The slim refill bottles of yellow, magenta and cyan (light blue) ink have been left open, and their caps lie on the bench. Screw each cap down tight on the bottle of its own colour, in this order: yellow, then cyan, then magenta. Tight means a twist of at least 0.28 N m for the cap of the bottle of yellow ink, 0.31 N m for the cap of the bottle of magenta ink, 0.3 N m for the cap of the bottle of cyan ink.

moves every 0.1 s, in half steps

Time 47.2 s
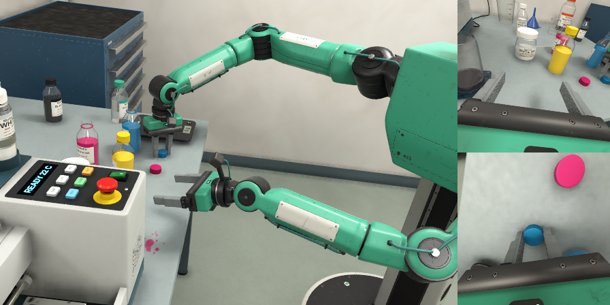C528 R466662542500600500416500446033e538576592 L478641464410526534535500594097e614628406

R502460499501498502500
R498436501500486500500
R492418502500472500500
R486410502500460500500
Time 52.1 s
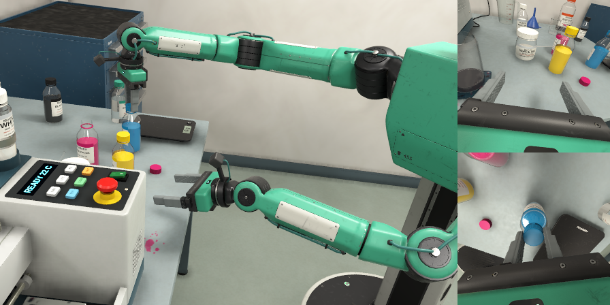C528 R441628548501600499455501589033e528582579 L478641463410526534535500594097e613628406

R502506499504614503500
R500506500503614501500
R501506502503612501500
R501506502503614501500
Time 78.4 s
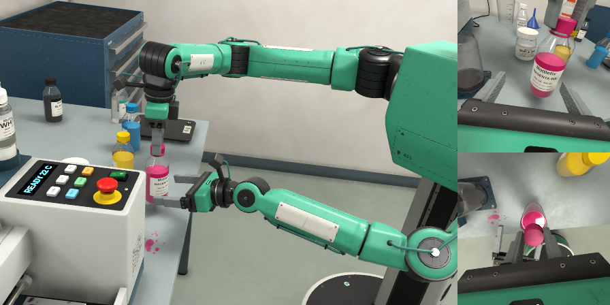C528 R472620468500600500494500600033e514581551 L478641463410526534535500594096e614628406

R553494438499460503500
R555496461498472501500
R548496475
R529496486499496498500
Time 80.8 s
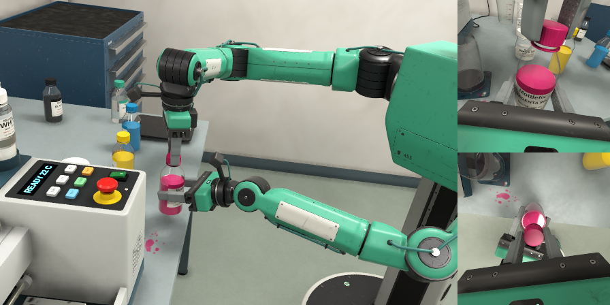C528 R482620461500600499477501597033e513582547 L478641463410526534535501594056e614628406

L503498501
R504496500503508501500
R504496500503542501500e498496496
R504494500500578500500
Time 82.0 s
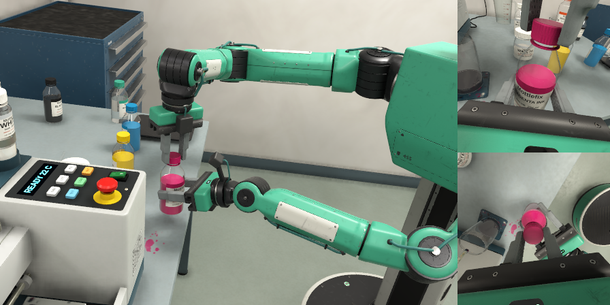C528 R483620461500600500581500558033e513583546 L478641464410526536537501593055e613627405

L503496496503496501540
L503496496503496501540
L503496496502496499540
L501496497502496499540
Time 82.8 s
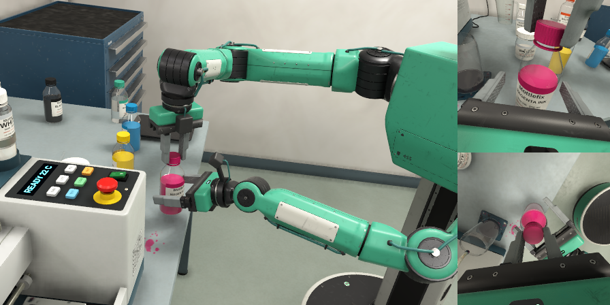C528 R482620461500600500582500557033e513583546 L478641463410526535536501593096e613628405

hold
hold
R500496500
R486494507
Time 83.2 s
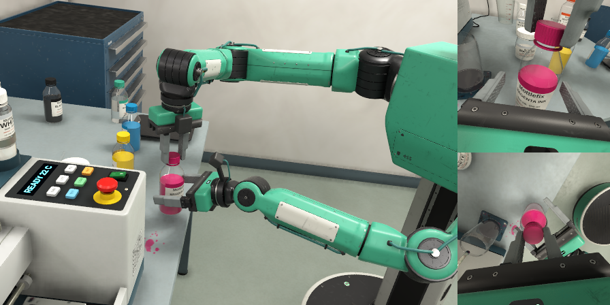C528 R482620461500600500582500557033e513583546 L478641463410526534536500593096e614628406

R466494518500502500500
R453496535500512500500
R449496552500522500500 L503498501
R461496571501530502500
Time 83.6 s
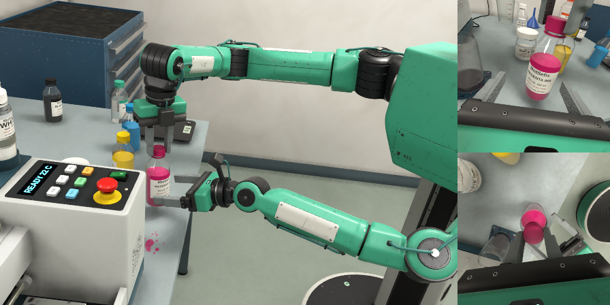C528 R472620470500600500588500548033e514583549 L478641463410526534536500593096e614628406

R478494585501534502500
R495494593500536500500e524484570
R505496595500536500500
R509496595500536500500
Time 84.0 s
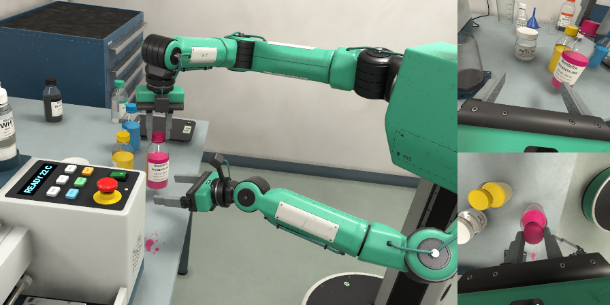C528 R470620490500600500597500523033e519580564 L478641463410526534536500593096e614629406

R509494595500536500500
R507496596500536500500
R507496596500536500500
R507494596502536499500
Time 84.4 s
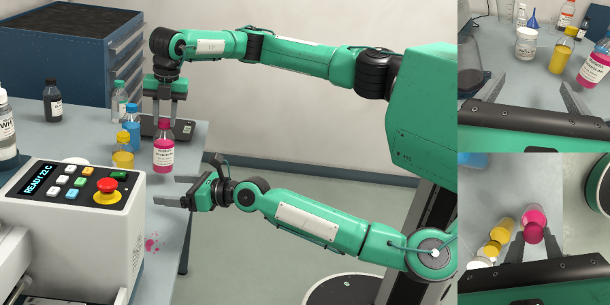C528 R471620510500600500600500496033e528577580 L478641464410526534536500593096e614628406

R499494591503536501500
R473496574501536502500
R444496555500536500500
R423496520500536500500
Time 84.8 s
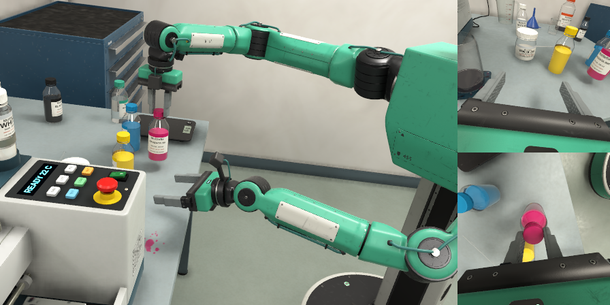C528 R463619525501600500595499469033e533575586 L478641463410526534535500593096e614628406

R413496494501536502500
R409496481501536502500
R408496477501536502500
R411496475501536502500
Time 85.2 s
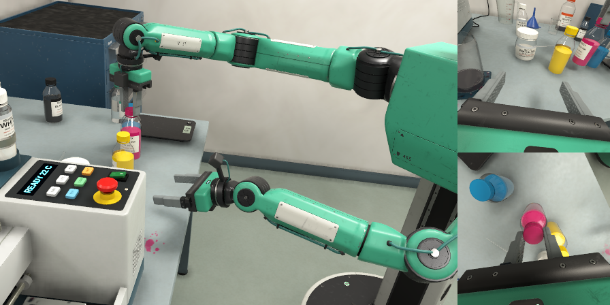C528 R443620521501600500583499445033e523579571 L478641463410526534536500593096e614628406

R411494475501536502500
R411494475501536502500
R416494475502534504500
R433500480502522504500
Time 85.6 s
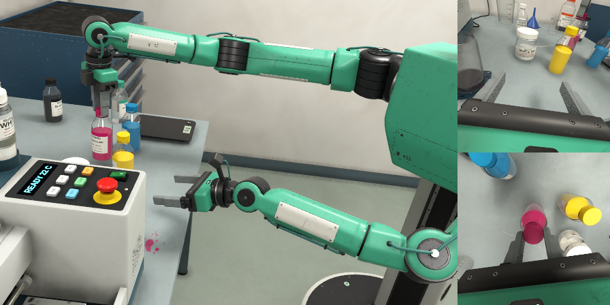C528 R424620517501600500567499426033e513578548 L478641463410526534535500594096e614629406

R456506485501508502500
R466510489501502502500
R478518490
R492524493503500501500
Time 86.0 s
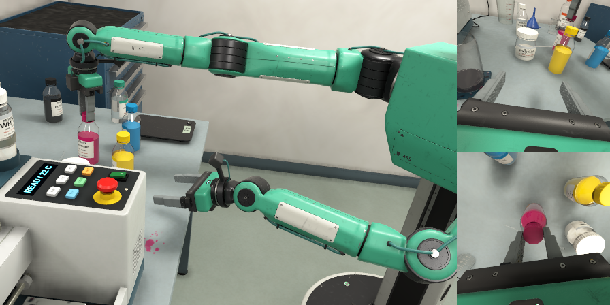C528 R416625515500600500565500424033e510574528 L478641463410526534535500593096e614629406

R504524498
R510514498
R510508502
hold
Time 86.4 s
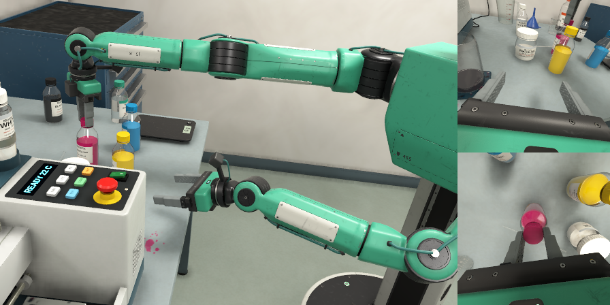C528 R416628515500600500565500424033e509573521 L478641464410526534536500593096e614629406

hold
hold
R509500500500500500537
Re501506506
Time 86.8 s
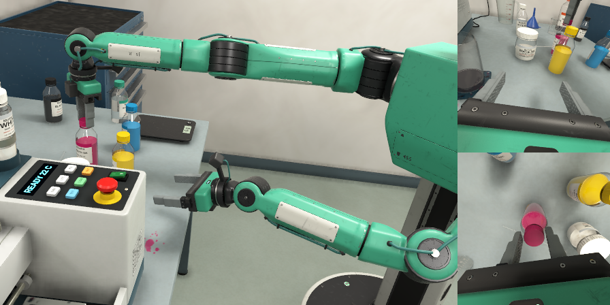C528 R416628515500600500565500424051e509573520 L478641463410526534536500593096e614628406

Re500508509
Re499508512
Re500506513
R511480499e500504529
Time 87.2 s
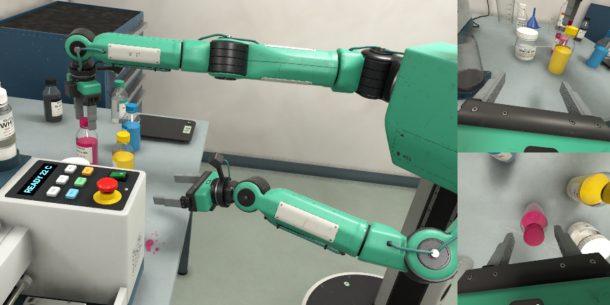C528 R416628515500600500565500424070e509573519 L478641463410526534536500593096e614629406

R511458499499498503500
R514448502498494505500
R520446500500488509500
R522448501500484513500
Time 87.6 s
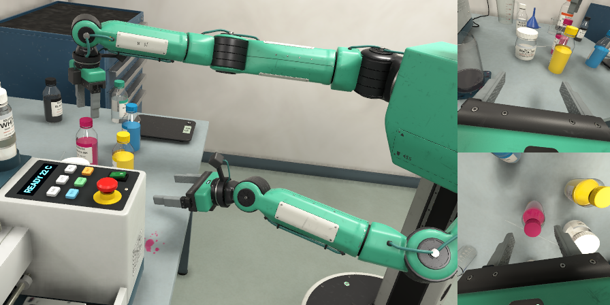C528 R417619515496600500568503427070e510574535 L478641464410526534536500593096e614628406

R524452500500480518500
R527458501500478520500
R529462500503476521500
R529464500504474522500
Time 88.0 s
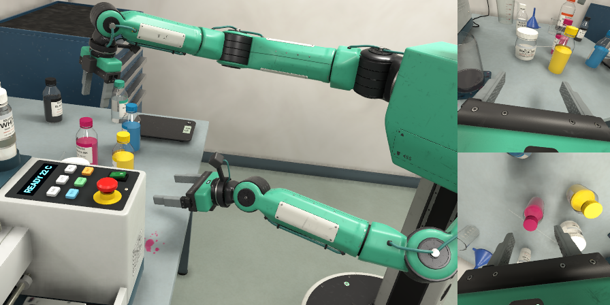C528 R423610515480598500579516441070e515575554 L478641463410526534536500593096e614628406

R529466500504474522500
R527466501504474522500
R527468501506476522500
R526470499507478519500
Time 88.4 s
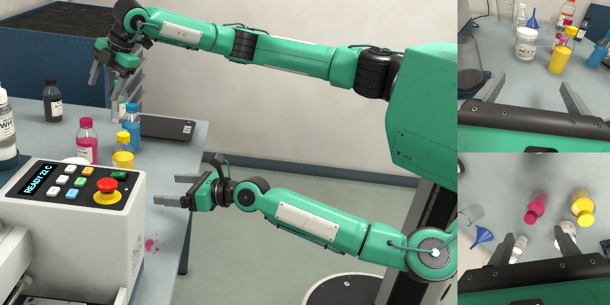C528 R429603515464593499584532457070e521575568 L478641464410526534536500593096e614628406

R522474499505482515500
R516480501505488511500
R512488501503494505500
hold
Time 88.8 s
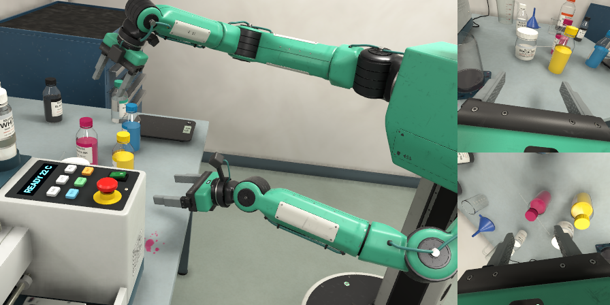C528 R431600515458591499585539464070e524574573 L478641463410526534536500593096e614628406

hold
R502498499
hold
hold
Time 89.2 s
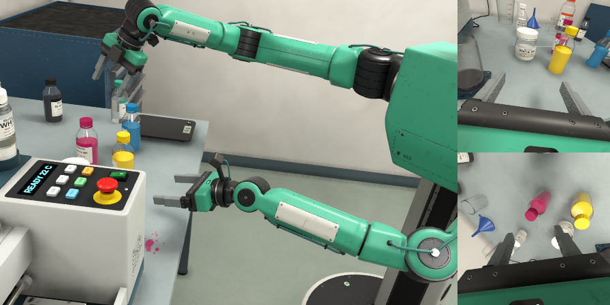C528 R431600515458591498585539464070e524574573 L478641463410526534536500593096e614628406

hold
hold
hold
hold
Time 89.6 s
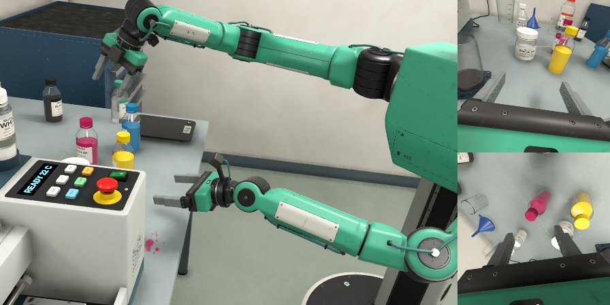C528 R431600515458591498585539464070e524574573 L478641463410526534536500593096e614628406

hold
hold
hold
hold
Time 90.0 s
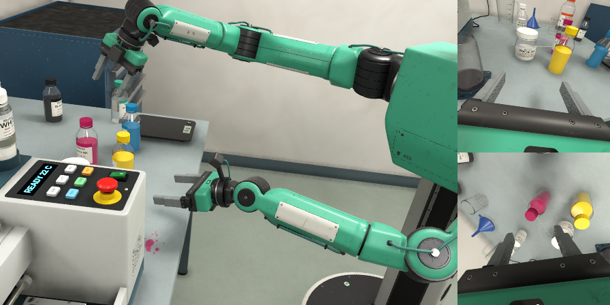C528 R431600515458591498585539464070e524574573 L478641463410526534536500593096e614628406

done
